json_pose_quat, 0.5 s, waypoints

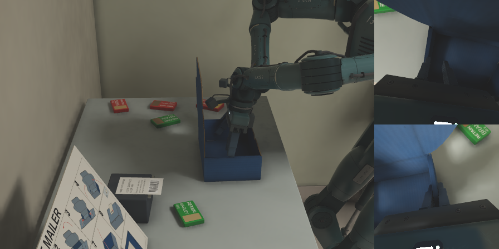R 516 -79 43, 60 -3 -80, 3 -100 6, 11. L 500 128 86, 19 11 -98, 0 -99 -11, 30. Base. Camera 650 1466 850, -2 -89 -45, -100 3 -1
{"right": {"position": [0.516, -0.079, 0.043], "rotation": [0.025, 0.948, 0.023, 0.315], "gripper": 0.011}, "left": {"position": [0.500, 0.128, 0.086], "rotation": [0.057, -0.994, 0.005, -0.093], "gripper": 0.030}, "base": [0.000, 0.000, 0.000]}

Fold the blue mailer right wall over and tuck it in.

{"right": {"position": [0.517, -0.077, 0.038], "rotation": [0.040, 0.949, 0.023, 0.311], "gripper": 0.008}, "left": {"position": [0.499, 0.129, 0.075], "rotation": [0.046, -0.995, 0.004, -0.090], "gripper": 0.029}, "base": [0.000, 0.000, 0.001]}
